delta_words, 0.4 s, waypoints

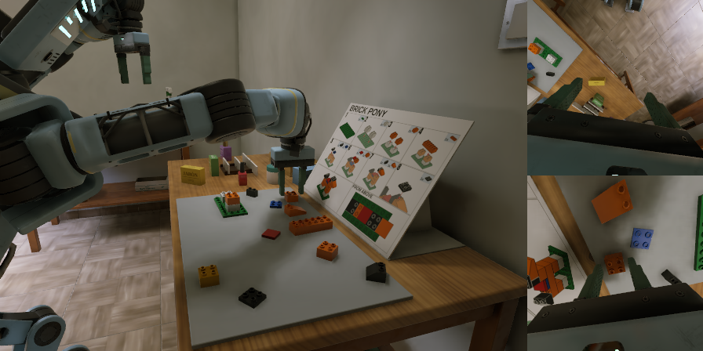R 77 309 849, 0 100 -1, -98 0 -21, 45. L -369 13 968, 0 100 0, -77 0 64, 110. Base. Camera 347, 0 30 95, 100 0 0

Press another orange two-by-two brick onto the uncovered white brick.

R down 11 tipaway 0 L right 0 B500500500
